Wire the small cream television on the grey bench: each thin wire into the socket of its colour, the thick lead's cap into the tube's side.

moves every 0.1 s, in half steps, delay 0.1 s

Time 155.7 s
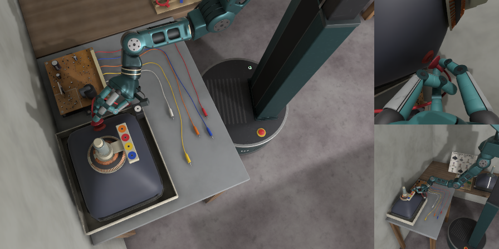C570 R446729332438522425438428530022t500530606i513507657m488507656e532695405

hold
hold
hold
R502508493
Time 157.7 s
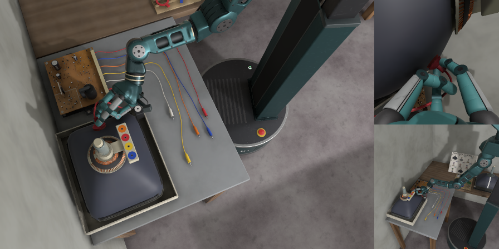C570 R447731330436519426440427533023t500530606i513508657m488507657e533695404

R505508495
R501504498
R501502498
hold
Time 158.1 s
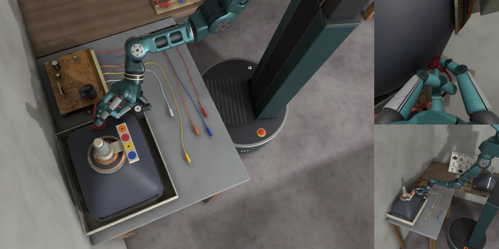C570 R447731331437522425438428531022t500530606i513507657m488507657e533695404

R501504498
hold
Rt500489515i493496493m506497494
R502502501t500475528i501501488m498501488
R505502503t500483521i482490474m517490475
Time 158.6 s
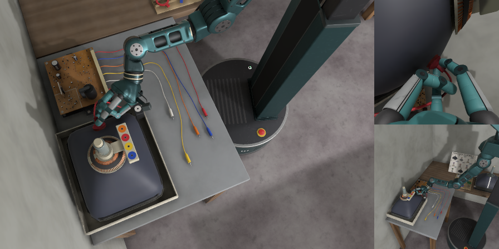C570 R447731330438522425438428530017t500520620i513508654m487508653e532695404

R509498512t500499501i471483463m529483463
R516498514t500465509i502501486m497502486
R523494527t500461509i505503484m495503485
R533488539t500464511i505503484m494503485
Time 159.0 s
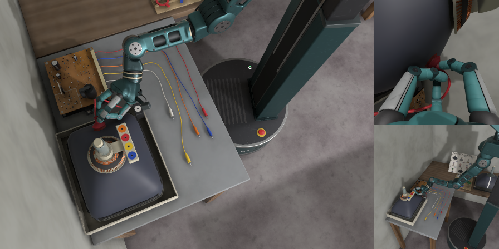C570 R447729332438523425438428530005t500503630i513507641m488507640e534696406

R535488539t500477504i504503498m493504493
R524484537t500488501i501501504m497502501
R521484540499502496500t500502500i500500506m500500506
R524486544498504492500t500509499
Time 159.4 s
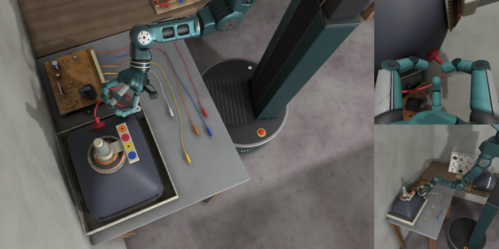C570 R454726341438524425437429530029t500472637i517510635m482510632e541700410

R529488542498508484500t500509500m502499504
R532494537496512476500t500505500
R530502527496514468500
R527510518497516466500
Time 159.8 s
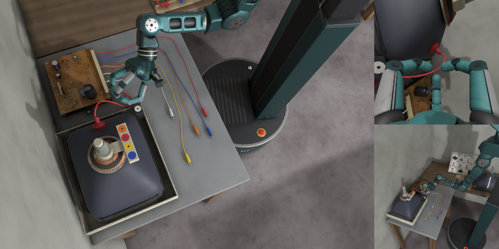C570 R460725349437532429429440536021t500481637i517510636m484509636e547703414

R522514513497516466500i499500500
R521516511497516466500
R521514511497514466500
R521514511497514466500
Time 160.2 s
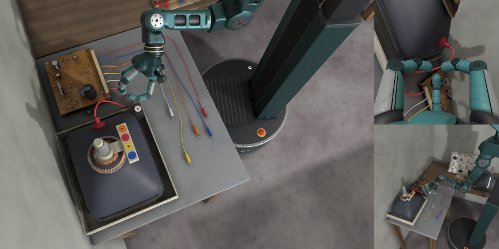C570 R465729352439547436421460546020t500482637i516509636m484509636e549703414

R521514511495514464500
R521514511497514464500
R521514509497514464500
R523516509497516466500
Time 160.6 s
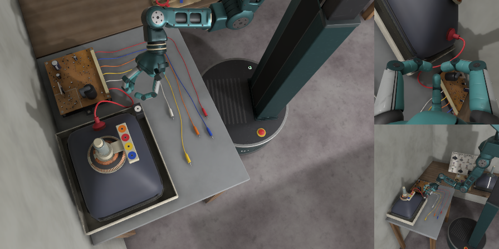C570 R469731354446559440418479554020t500482637i516509636m484509636e549703415

R527520508497516466500
R533524506497514466500
R538526505499514463500
R542530502499514465500
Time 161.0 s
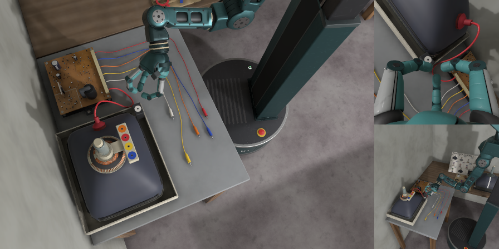C570 R475736356455570444422500563020t500482637i516509636m484509636e551704415

R548532500499514465500
R549532500501514465500
R549530498503514464500
R547528496503514464500
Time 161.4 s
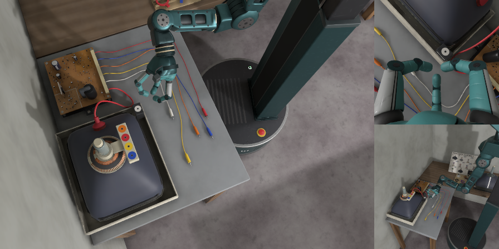C570 R487743356471581449433521571020t500482637i516509636m484509636e555705416

R542528495503514464500
R538524494501512465500
R531520492501510465500
R525516492503510462500
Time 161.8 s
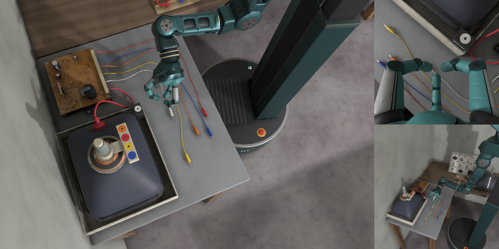C570 R496749355489587453447535577020t500482637i516509636m484509636e556705415

R516514492503510462500
R514516490503508464500
R510522489504508468500
R508530490503506470500
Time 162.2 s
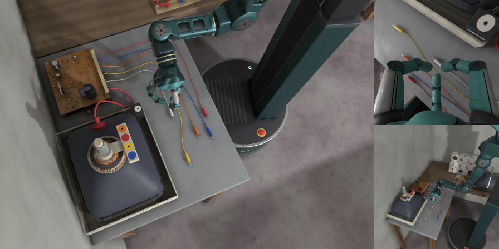C570 R499752353507589455461544581020t500482637i516509636m484509636e550704413

R505538495501504479500
R501540498501502489500
R502528500
hold
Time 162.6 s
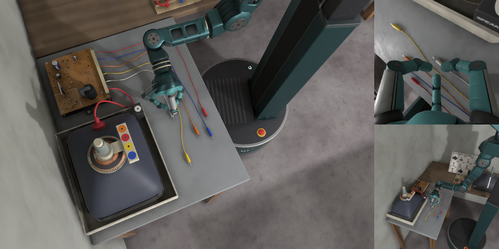C570 R500760352517588456469548582020t500482637i516509636m484509636e546702412

hold
hold
hold
hold
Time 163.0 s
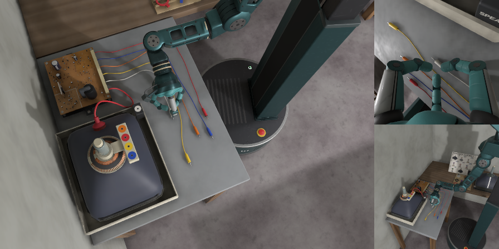C570 R500760352517588456469547582020t500482637i516509636m484509636e546702412

R498500500
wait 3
R501508498500504500500
R501516496500506500500
R503522495
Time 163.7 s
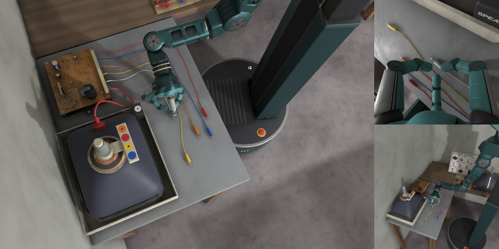C570 R500762352516588455471547583020t500482637i516509636m484509636e547702412

R501520498500502500500
R500516500
R498512500
hold
